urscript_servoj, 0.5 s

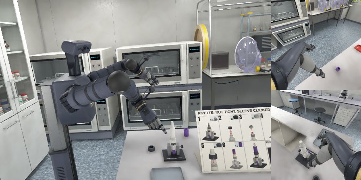R joints 117 39 -128 127 -120 95 3, 510 -248 1086, 54 5 -84, 9 -100 0, 71, tips 15 -12 123, 15 105 124, 6 43 75, -10 40 66, -21 39 60. L joints 105 23 -84 111 62 -115 153, 544 71 1244, 49 -23 -84, -42 -91 0, 96, tips 15 12 123, 21 -106 124, 4 -106 125, -13 -107 122, -28 -104 102. Torso joints 778. Base. Camera 326 -1211 1554, 6 97 -25, 99 -9 -8
servoj([2.0382, 0.6785, -2.2361, 2.2101, -2.0893, 1.6626, 0.0560]) # right
rq_move(67) # right
set_thumb([0.015, -0.012, 0.123]) # right
set_index([0.015, 0.105, 0.124]) # right
set_middle([0.006, 0.043, 0.075]) # right
set_ring([-0.010, 0.040, 0.066]) # right
set_little([-0.021, 0.039, 0.060]) # right
servoj([1.8408, 0.3941, -1.4731, 1.9290, 1.0749, -2.0087, 2.6709]) # left
rq_move(0) # left
set_thumb([0.015, 0.012, 0.123]) # left
set_index([0.021, -0.106, 0.124]) # left
set_middle([0.004, -0.106, 0.125]) # left
set_ring([-0.013, -0.107, 0.122]) # left
set_little([-0.028, -0.104, 0.102]) # left
set_torso([0.778])
set_base([0.000, 0.000, 0.0000])

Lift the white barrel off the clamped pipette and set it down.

servoj([1.9661, 0.6173, -2.2300, 2.0182, -2.1200, 1.5832, -0.0223]) # right
rq_move(166) # right
set_thumb([0.015, 0.012, 0.124]) # right
set_index([0.015, 0.080, 0.125]) # right
set_ring([-0.010, 0.040, 0.065]) # right
servoj([1.8412, 0.3939, -1.4724, 1.9302, 1.0758, -2.0100, 2.6722]) # left
set_base([0.000, 0.000, 0.0004])
